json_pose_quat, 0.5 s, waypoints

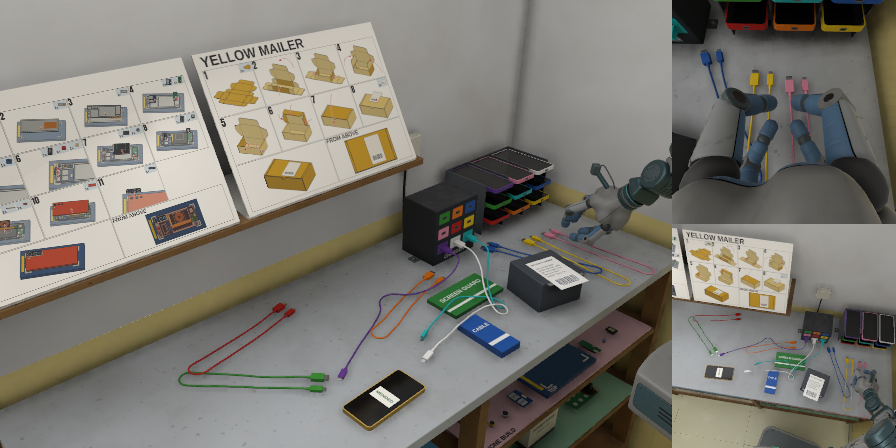R 636 -188 64, 67 15 -72, -34 -80 -49, 33, tips 0 -26 157, 26 0 158, 0 26 158, -26 0 157. Base. Camera -368 1014 854, 78 -41 -47, -47 -88 -1
{"arm": {"position": [0.636, -0.188, 0.064], "rotation": [0.181, -0.892, 0.258, -0.325], "gripper": 0.033, "thumb": [0.000, -0.026, 0.157], "index": [0.026, 0.000, 0.158], "middle": [0.000, 0.026, 0.158], "ring": [-0.026, 0.000, 0.157]}, "base": [0.000, 0.000, 0.000]}

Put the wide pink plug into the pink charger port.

{"arm": {"position": [0.638, -0.195, 0.052], "rotation": [0.178, -0.889, 0.268, -0.326], "thumb": [0.000, -0.025, 0.157], "ring": [-0.026, 0.000, 0.158]}}
